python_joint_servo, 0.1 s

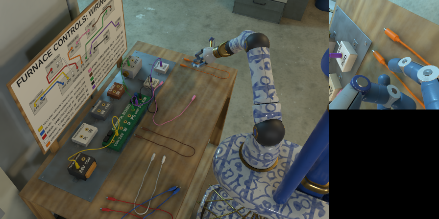R joints 59 54 0 83 -103 -43 -119, 524 -467 889, 76 0 -65, -65 1 -76, 24, tips 0 28 102, 13 7 147, -14 8 146. Torso joints 537. Base. Camera 127 798 2071, 26 -58 -77, -91 -42 1
arm.servo_j([1.038, 0.948, -0.006, 1.445, -1.806, -0.747, -2.075])
arm.gripper.move(0.024)
arm.move_thumb(0.000, 0.028, 0.102)
arm.move_index(0.013, 0.007, 0.147)
arm.move_middle(-0.014, 0.008, 0.146)
torso.move(0.537)
base.move(0.000, 0.000, 0.000)

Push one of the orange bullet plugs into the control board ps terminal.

arm.servo_j([1.042, 0.959, 0.001, 1.445, -1.791, -0.737, -2.106])
arm.gripper.move(0.023)
arm.move_middle(-0.014, 0.008, 0.147)
